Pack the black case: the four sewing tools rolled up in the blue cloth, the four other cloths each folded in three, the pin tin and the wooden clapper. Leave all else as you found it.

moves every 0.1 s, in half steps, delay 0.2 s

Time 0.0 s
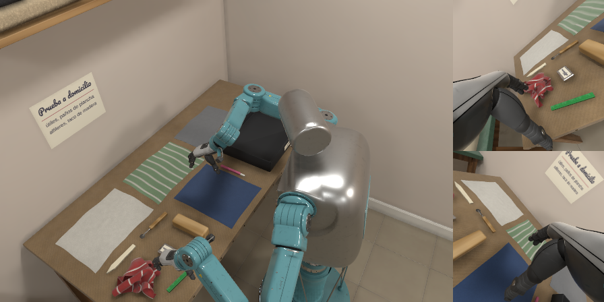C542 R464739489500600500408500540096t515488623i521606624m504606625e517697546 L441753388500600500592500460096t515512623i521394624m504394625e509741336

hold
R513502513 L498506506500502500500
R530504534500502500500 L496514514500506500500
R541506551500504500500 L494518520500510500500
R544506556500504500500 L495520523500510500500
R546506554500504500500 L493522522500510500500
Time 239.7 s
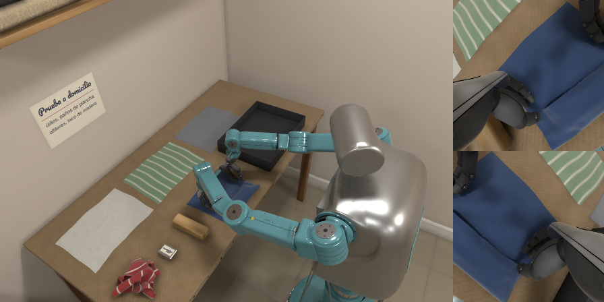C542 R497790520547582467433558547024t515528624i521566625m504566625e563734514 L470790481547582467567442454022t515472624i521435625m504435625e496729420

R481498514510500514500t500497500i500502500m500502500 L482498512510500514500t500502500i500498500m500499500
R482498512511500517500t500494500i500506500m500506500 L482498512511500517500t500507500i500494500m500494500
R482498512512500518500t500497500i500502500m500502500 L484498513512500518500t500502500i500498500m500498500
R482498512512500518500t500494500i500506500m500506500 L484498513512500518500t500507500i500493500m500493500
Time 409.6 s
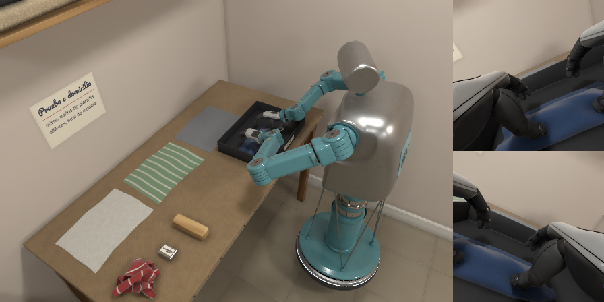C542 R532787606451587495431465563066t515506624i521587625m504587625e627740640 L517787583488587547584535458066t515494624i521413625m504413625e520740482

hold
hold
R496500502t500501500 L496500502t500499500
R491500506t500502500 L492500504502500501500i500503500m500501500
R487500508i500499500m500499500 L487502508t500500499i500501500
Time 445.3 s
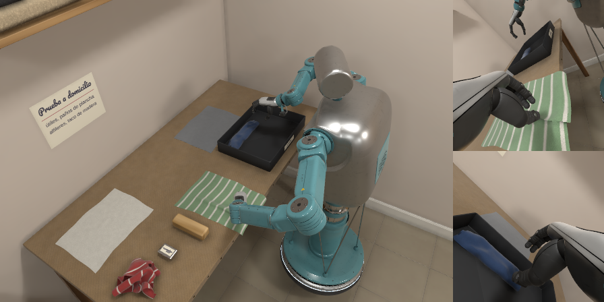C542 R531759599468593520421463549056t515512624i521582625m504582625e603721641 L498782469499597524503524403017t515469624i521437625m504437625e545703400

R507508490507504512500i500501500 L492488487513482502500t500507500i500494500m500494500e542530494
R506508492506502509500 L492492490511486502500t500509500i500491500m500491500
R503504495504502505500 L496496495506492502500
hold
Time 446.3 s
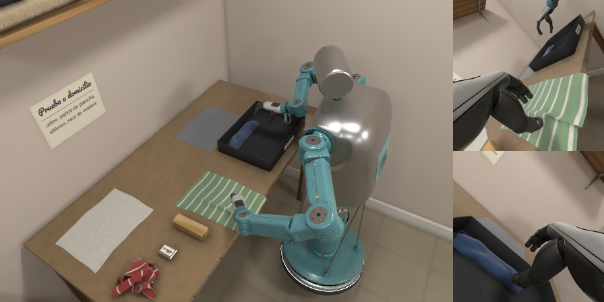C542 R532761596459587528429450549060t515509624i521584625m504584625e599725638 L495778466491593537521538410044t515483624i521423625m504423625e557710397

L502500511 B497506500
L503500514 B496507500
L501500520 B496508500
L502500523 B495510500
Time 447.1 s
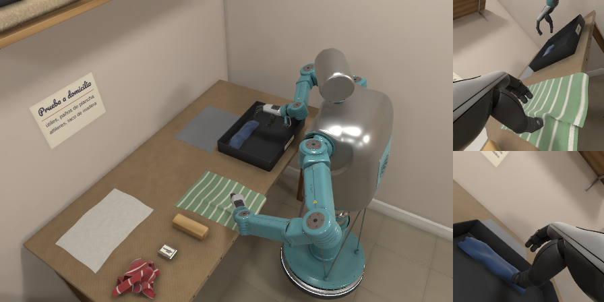C542 R532761590459587528429450549060t515509624i521584625m504584625e598725631 L495778466492593537521538410044t515483624i521423625m504423625e554710391

L503500531 B492514500
L505498532 B492514500
L504500534 B493514500
L504500534 B493514500
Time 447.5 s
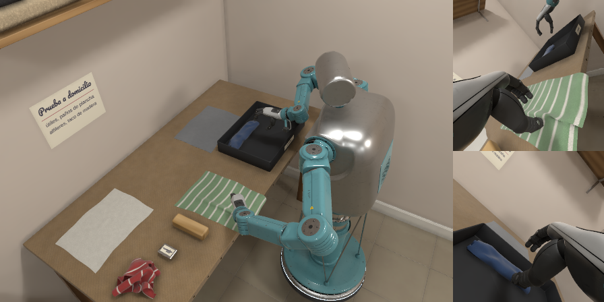C542 R531761584459587528429450549060t515509624i521584625m504584625e597725625 L495778466492593537521538410044t515483624i521423625m504423625e549709385

L503500531 B493514500
L503498531 B493514500
L503500531 B493513500
L503500528 B493512500
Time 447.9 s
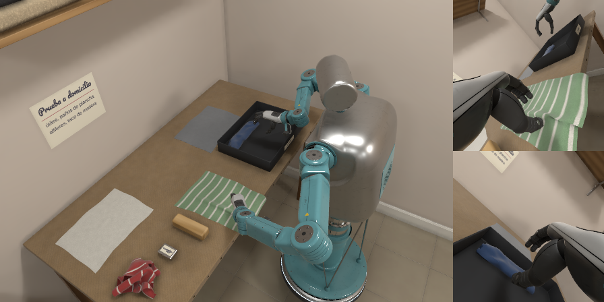C542 R530761577459587528429450549060t515509624i521584625m504584625e596725618 L495778466492593537521538410044t515483624i521423625m504423625e543709380

L504500527 B494511500
L503500524 B495510500
L503500521 B496509500
L502500518 B496508500
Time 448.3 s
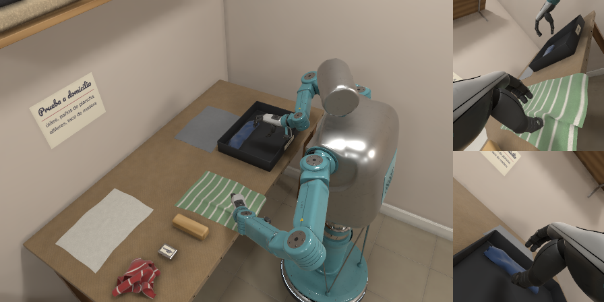C542 R529761571459587528429450549060t515509624i521584625m504584625e596725612 L495778466491593537521538410044t515483624i521423625m504423625e537708375

L503500514 B496507500
L501498510 B497505500
L500500507
B500501500
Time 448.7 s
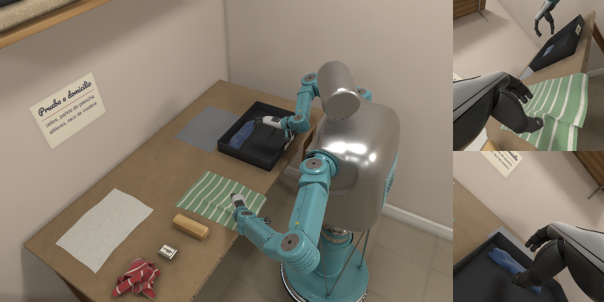C542 R529761567459587528429450549060t515509624i521584625m504584625e595725608 L495778466491593537521538410044t515483624i521423625m504423625e533707372

L501500503
hold
hold
hold
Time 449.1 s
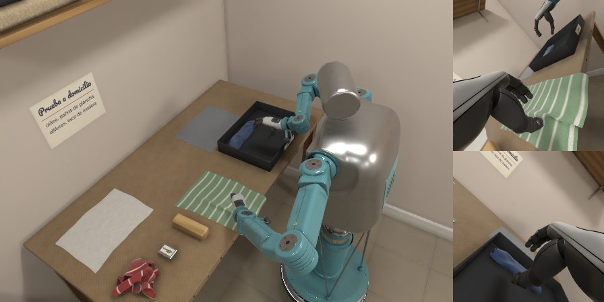C542 R529761566459587528429450549060t515509624i521584625m504584625e595725607 L495778466491593537521538410044t515483624i521423625m504423625e532707372

hold
Le507510497
Le513520494
Le515526496
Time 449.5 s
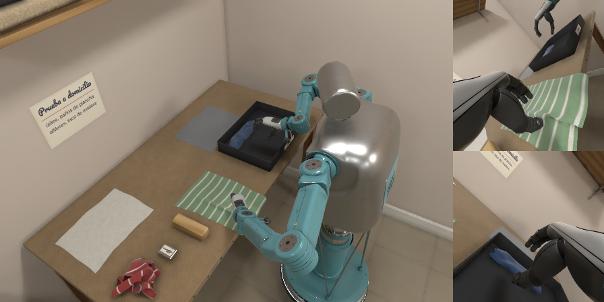C542 R529761566459587528429450549060t515509624i521584625m504584625e595725607 L495778466492593537521538410044t515483624i521423625m504423625e532707372

Le519530493
Le522536493
Re500502500 Le525540495
Le527546499
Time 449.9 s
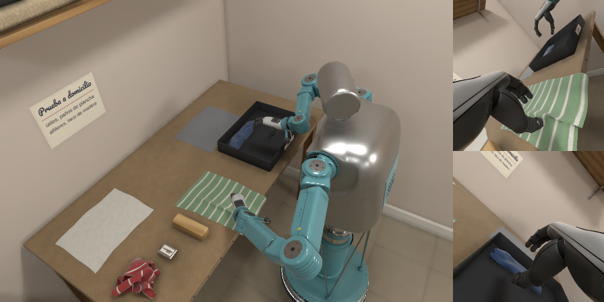C542 R529761566459587528429450549060t515509624i521584625m504584625e595725607 L495778466491593537521538410044t515483624i521423625m504423625e535712371

Le533552498
Le536564504
Le538570508
Le539578517
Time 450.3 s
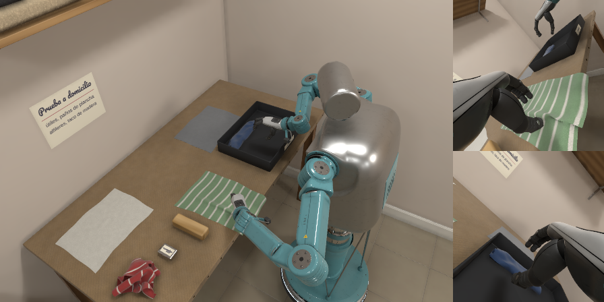C542 R529761566459587528429450549060t515509624i521584625m504584625e595725607 L495778466491593537521538410044t515483624i521423625m504423625e541722370

Le541584525
Le542590535
Le538592544
Le536592555
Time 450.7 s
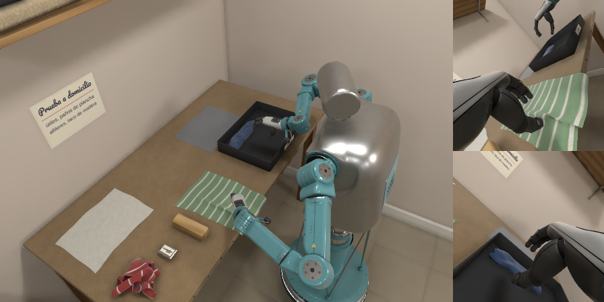C542 R529761566459587528429450549060t515509624i521584625m504584625e595725607 L495778466491593537521538410044t515483624i521423625m504423625e549738373

Le530588563
Le522570558
hold
hold
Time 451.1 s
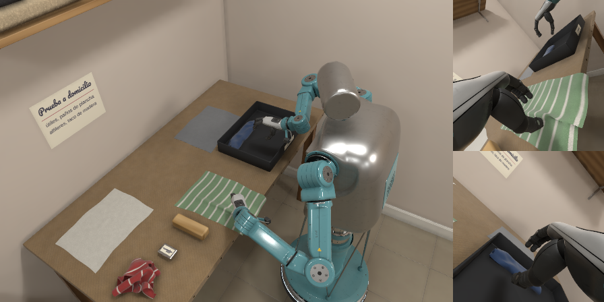C542 R529761566459587528429450549060t515509624i521584625m504584625e595725607 L495778466491593537521538410044t515483624i521423625m504423625e557757384

hold
B499502500
B496508500
B490518500
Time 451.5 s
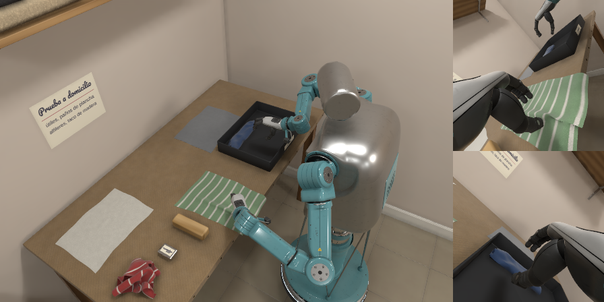C542 R529761566459587528429450549060t515509624i521584625m504584625e595726607 L495778466491593537521538410044t515483624i521423625m504423625e558762388

B484530500
B479539500
B475547500
B472552500
